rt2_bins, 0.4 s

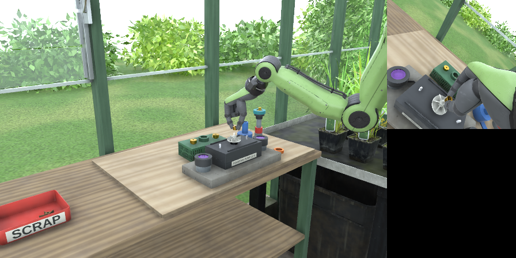R 529 -246 162, 0 0 -100, 95 -31 0, 1, tips 15 35 124, 17 58 125, 7 45 63, -10 42 56. Base. Camera 224 755 486, 40 -87 -31, -91 -41 -2

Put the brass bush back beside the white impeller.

0 129 127 118 128 128 129 254 129 129 128 128 128 128 128 128 127 128 129 128 128 128 128
